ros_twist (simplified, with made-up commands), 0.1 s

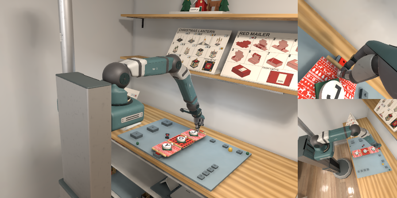R 753 1 944, 4 0 -100, 100 -2 4, 0, tips 14 41 124, 18 52 126, 6 44 69. Base. Camera -484 -718 1582, 68 66 -30, 71 -70 5

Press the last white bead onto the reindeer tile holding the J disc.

twist: {linear: {x: 0.000, y: 0.000, z: -0.031}, angular: {x: 0.00, y: 0.00, z: 0.00}}
gripper: {position: 0.000}
thumb: {thumb_x: 0.000, thumb_y: 0.000, thumb_z: 0.000}
index: {index_x: 0.000, index_y: 0.000, index_z: 0.000}
middle: {middle_x: 0.000, middle_y: 0.000, middle_z: 0.000}
cmd_vel: {linear: {x: 0.000, y: 0.000}, angular: {z: 0.00}}
